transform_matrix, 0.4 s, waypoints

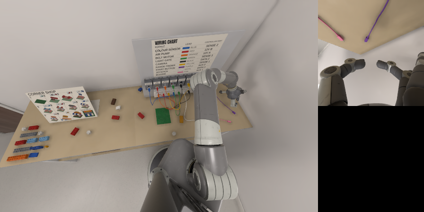R 738 -120 139, 11 -64 -76, 99 3 12, 28, tips 0 -27 158, 30 125 157, 0 25 160, -30 119 162. Base. Head 33 62. Camera -5 191 924, 39 26 -88, 54 -84 0
matrix: 0.053 0.993 0.110 0.738 0.766 0.030 -0.642 -0.120 -0.640 0.118 -0.759 0.139; gripper: 0.028; thumb: 0.000 -0.027 0.158; index: 0.030 0.125 0.157; middle: 0.000 0.025 0.160; ring: -0.030 0.119 0.162
base: 0.000 0.000 0.000
head: 0.575 1.081

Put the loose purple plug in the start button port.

matrix: 0.101 0.993 0.065 0.740 0.763 -0.035 -0.645 -0.135 -0.639 0.114 -0.761 0.111; thumb: 0.000 -0.027 0.157; middle: 0.000 0.024 0.160; ring: -0.030 0.122 0.159
